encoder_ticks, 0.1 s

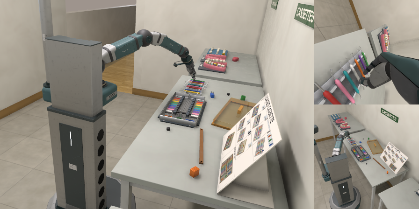R joints 30 63 52 24 -45, 739 -399 69, -2 -47 -88, 99 8 -7, 4, tips 15 33 125, 15 61 126, 7 43 74. Torso joints 616. Base. Camera -1082 -749 656, 86 29 -41, 35 -93 7
2384,2761,2638,2317,1540,4,15,33,125,15,61,126,7,43,74,616,0,0,2048

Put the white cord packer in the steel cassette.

2384,2758,2642,2315,1540,4,15,33,125,16,61,125,7,43,74,616,16,0,2046
